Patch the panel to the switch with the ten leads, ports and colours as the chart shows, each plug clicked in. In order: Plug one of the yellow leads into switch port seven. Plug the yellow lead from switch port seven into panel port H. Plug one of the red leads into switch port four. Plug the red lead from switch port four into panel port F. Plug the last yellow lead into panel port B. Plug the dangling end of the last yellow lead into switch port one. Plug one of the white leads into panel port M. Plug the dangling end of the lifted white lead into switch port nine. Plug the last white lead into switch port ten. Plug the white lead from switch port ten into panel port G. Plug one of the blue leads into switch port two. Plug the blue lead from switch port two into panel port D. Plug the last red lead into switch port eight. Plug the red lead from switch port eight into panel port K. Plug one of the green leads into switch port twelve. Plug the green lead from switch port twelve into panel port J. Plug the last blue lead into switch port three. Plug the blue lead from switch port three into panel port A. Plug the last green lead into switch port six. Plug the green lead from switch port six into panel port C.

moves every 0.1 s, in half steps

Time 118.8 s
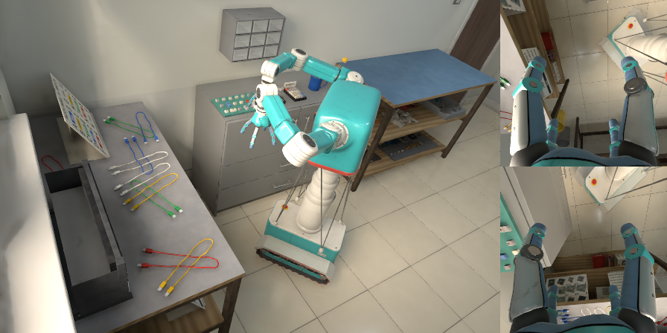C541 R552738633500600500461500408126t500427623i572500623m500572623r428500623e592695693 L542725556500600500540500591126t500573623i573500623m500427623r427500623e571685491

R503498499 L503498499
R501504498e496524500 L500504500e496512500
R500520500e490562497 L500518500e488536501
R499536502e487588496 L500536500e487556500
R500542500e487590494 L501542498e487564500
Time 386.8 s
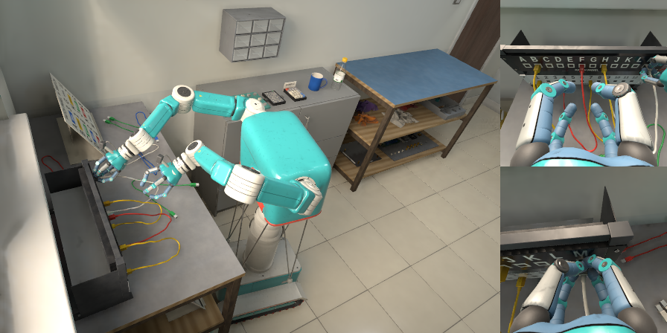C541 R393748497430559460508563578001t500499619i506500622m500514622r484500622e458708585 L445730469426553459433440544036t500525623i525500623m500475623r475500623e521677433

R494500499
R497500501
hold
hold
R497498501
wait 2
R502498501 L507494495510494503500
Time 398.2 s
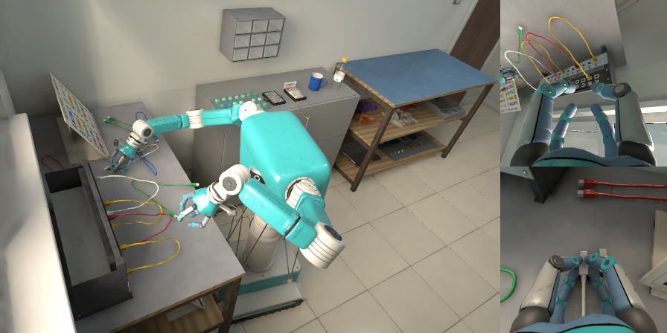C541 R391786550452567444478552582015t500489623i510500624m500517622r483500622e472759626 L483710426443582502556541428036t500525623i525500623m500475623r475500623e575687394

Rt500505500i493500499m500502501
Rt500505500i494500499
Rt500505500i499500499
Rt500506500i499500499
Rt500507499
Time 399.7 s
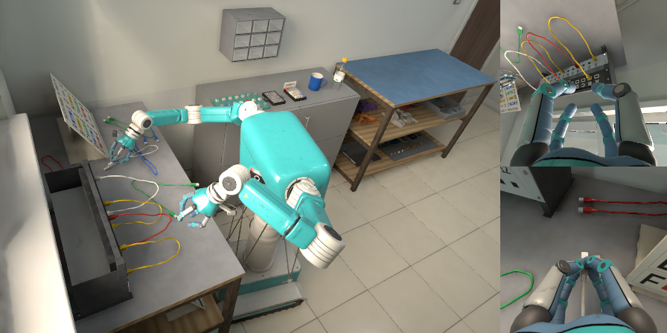C541 R391774550452568445478552583006t500497623i506500624m500516622r486500622e469753627 L483710426443582502556541428036t500525623i525500623m500475623r475500623e575687394

Ri469500476m500472482r526500483
R502496501
hold
hold
hold
R496486489
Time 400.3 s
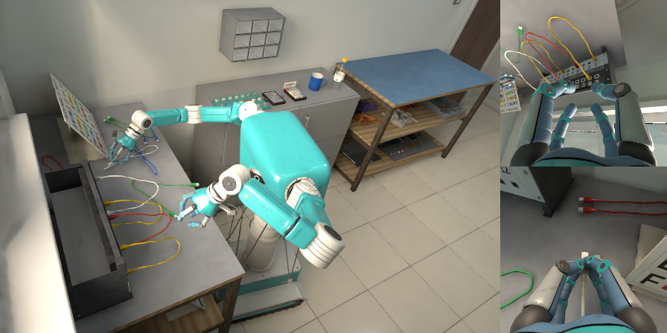C541 R390774550452568445478552583006t500497623i506500624m500516622r486500622e469753627 L483710426443582502556541428036t500525623i525500623m500475623r475500623e575687394

R489472477
R483460467
R481452462
R482446460
R481442462
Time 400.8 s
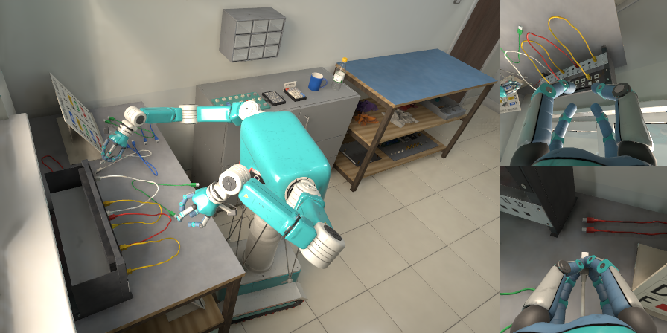C541 R385762540452568444478552583006t500497623i506500624m500516622r486500622e464747618 L483710426443582501556541428036t500525623i525500623m500475623r475500623e575687394

R483438467
R487436471
R489432477r525501483
R490428479m501472482r525501483
R491426482m501472482r525501483
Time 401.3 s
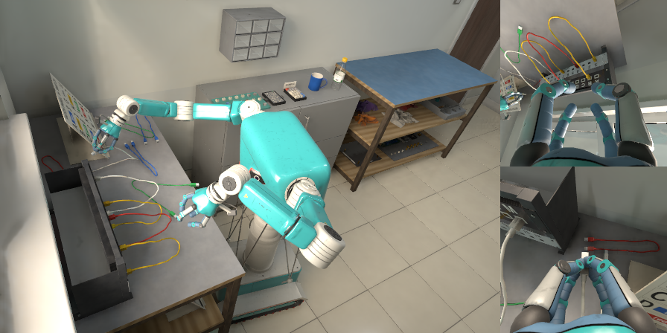C541 R381744533452568445478552583006t500497623i506500624m500516622r486500622e458737607 L483710426443582501556541428036t500525623i525500623m500475623r475500623e575687394

R493428483m501472482r525501483
R493426483m501472482r525501483
R493428483m501472482r525501483
R496444487m501472482r525501483
R496458489m501472482r525501483
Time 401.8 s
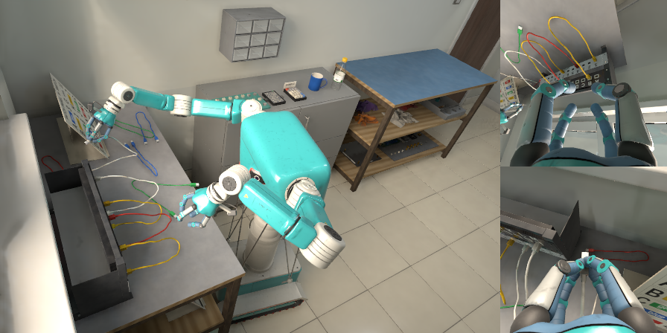C541 R379728529452568444478552583006t500497623i506500624m500516622r486500622e456725599 L483710426443582501556541428036t500525623i525500623m500475623r475500623e575687394

R497476496m501472482r525501483
Rm501472482r525501483
Rm501472482r525501483
Rm501472482r525501483
Rm501472482r525501483
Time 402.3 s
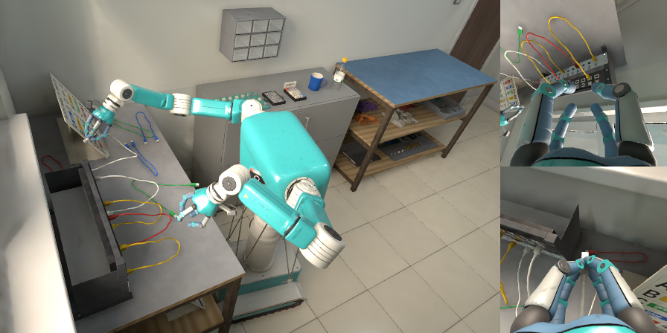C541 R379726528452568445478552583006t500497623i506500624m500516622r486500622e456723597 L483710426443582502556541428036t500525623i525500623m500475623r475500623e575687394

Rm501472482r525501483
Rm501472482r525501483
Rm501472482r525501483
Rm501472482r525501483
Rm501472482r525501482
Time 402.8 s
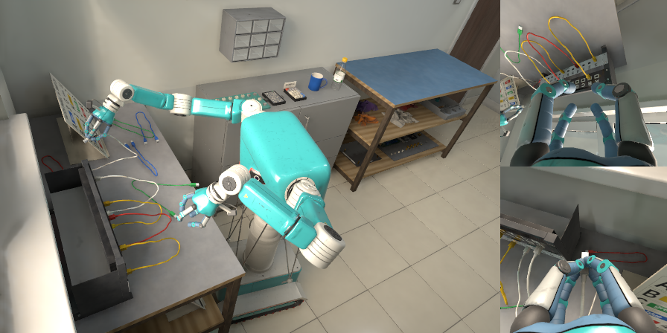C541 R379726528452568445478552583006t500497623i506500624m500516622r486500622e456723597 L483710426443582502556541428036t500525623i525500623m500475623r475500623e575687394

Rm501472482r525501482
Rm501472482r525501483
Rm501472482r525501483
Rm502472482r525502483
R508496502503500499500m502472482r525502483e501494507
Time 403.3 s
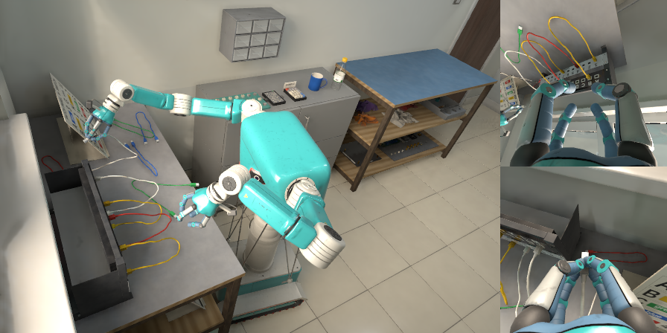C541 R379726528452568445478552583006t500497623i506500624m500516622r486500622e456723597 L482710426443582502556541428036t500525623i525500623m500475623r475500623e575687394

R522496509510498498500m502472482r525502482
R542492519521492495500m502472482r525502482
R567492527531488491500m502472482r525502483
R586490534541484489500t500521484i468500473m502471480r527502481
R592492539545480487500t500523482i465500469m502468477r530502478
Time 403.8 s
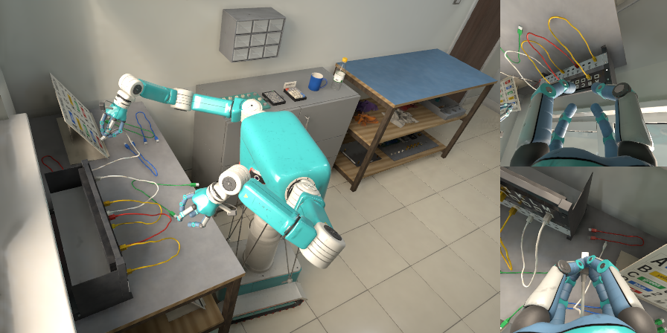C541 R395726535462584461472530591006t500497623i506500624m500516622r486500622e457719602 L483710426443582502556541428036t500525623i525500623m500475623r475500623e575687394

R592490539544476484500t500525479i463500464m502465473r533502474
R587490537541470485500t500526478i462500462m502464471r534502472e504466515
R581492531540462487500m502464471r533502472e507452521
R572490529538456490500m502464471r533502472e511442528 Le500500500
R564490528534448495500e513442527
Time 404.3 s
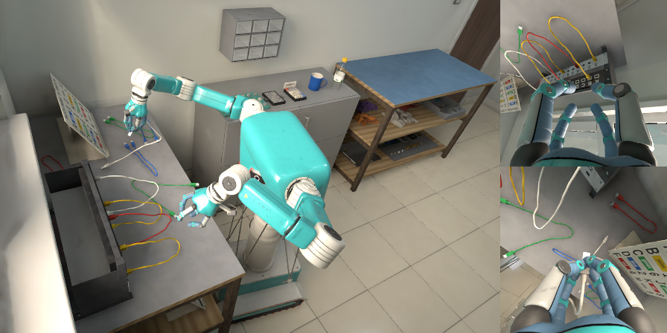C541 R417724545479597486443500582005t500498622i506500624m500517623r487500622e458708608 L483710426443582502556541428036t500525623i525500623m500475623r475500623e575687394

R555492523528440498500e515448528
R548492520524432501500m500463471e519448529
R540492518523424503500e517460524
R533490514521416504500e513476520
R530492512518414504500t500521483i465500469m500467477r528500478e513478520
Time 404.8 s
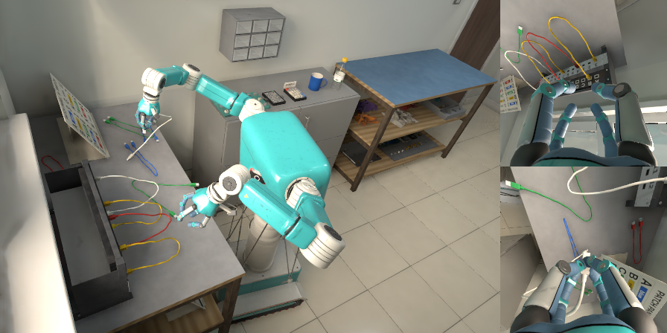C541 R428723550483598494404485524005t500498622i506500624m500517623r487500622e463697615 L483710426443582502556541428036t500525623i525500623m500475623r475500623e575687394

R528490512518412504500t500518487i469500476m500472482r524500483e513482520
R529492510518410504500e507496517
R528492512518410504500t500519485i468500473m500470480r526500481e504504515
R528492512518410504500t500518487i469500475m500472482r524500483e509492518
R530492512518410504500e513482518
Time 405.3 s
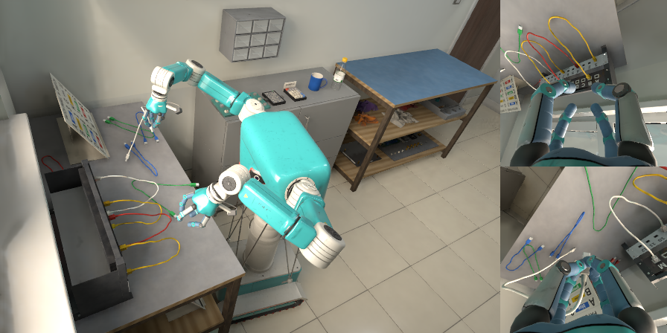C541 R435722553482598496420483443006t500498622i506500624m500517623r487500622e465694620 L482710426443582502556541428036t500525623i525500623m500475623r475500623e575687394

R530490512519412503500e510490516
R528492512519410503500e506498514
R528492512519410503500e510490516
R528492512519410503500e513486515
R528492512519412503500e511490514
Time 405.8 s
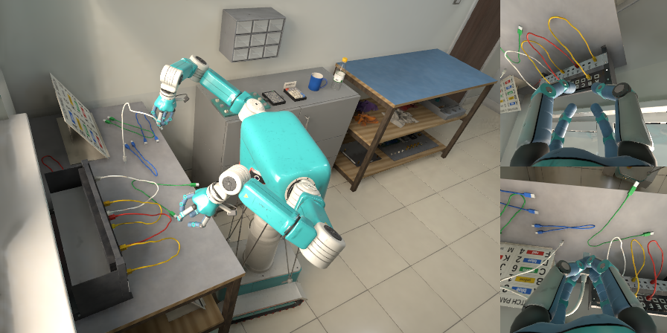C541 R443720556482598498491496400006t500498622i506500624m500517623r487500622e468691624 L483710426443582502556541428036t500525623i525500623m500475623r475500623e575687394

R528492512519410503500
R528490512519410503500e511490514
R530492512519410503500e513488515
R530492512520410501500e509494513
R528492512520412501500
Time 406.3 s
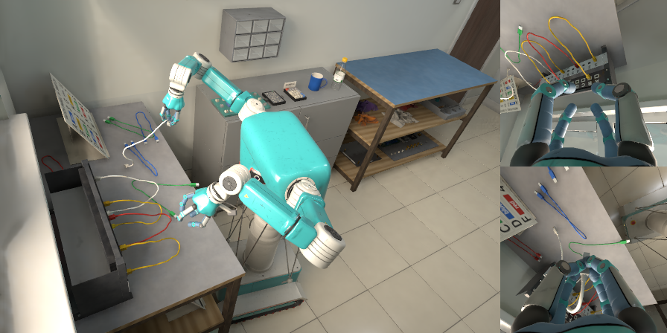C541 R450719559481598499568513428006t500498622i506500624m500517623r487500622e471689628 L483710426443582502556541428036t500525623i525500623m500475623r475500623e575687394

R528492512520412501500e510492512
R528492512520410501500e513488513
R528490512520412501500t500521484i466500470m500469478r527500479e510492512
R526488511520416501500t500523482i463500466m500466475r530500476e509492509
R522482509521422504500t500525479i461500462m500463471r533500472e513482506
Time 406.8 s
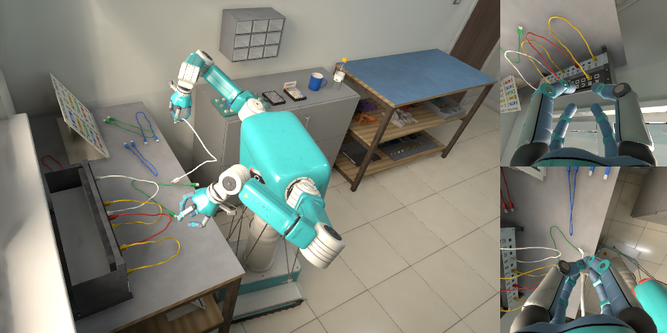C541 R457717562479598501598521503005t500498622i506500624m500517623r487500622e473686631 L482710426443582502556541428036t500525623i525500623m500475623r475500623e575687394

R519472507519430507500e514478503
R514462503516436512500t500521483i465500469m500467477r528500478e517474502
R508456502516446517500t500518487i469500475m500471482r524500483e518470500
R503446499514456521500e521464497
R500436496512464526500e524462496
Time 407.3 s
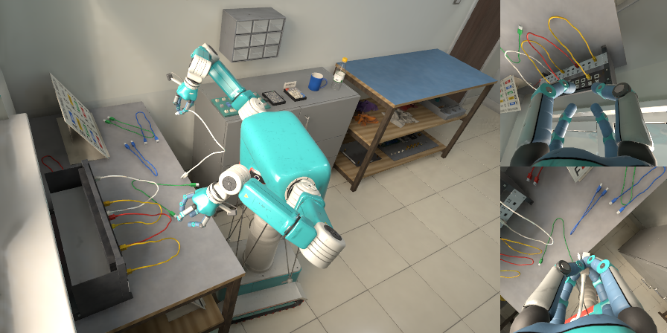C541 R459705563464593502579530554005t500498622i506500624m500517623r487500622e478679631 L483710426443582502556541428036t500525623i525500623m500475623r475500623e575687394

R495428493510472529500e527460495
R489420490507480535500e529458492
R484412488504488538500e531458491
R480406486502492541500e525464486
R475404483501496543500e518470482
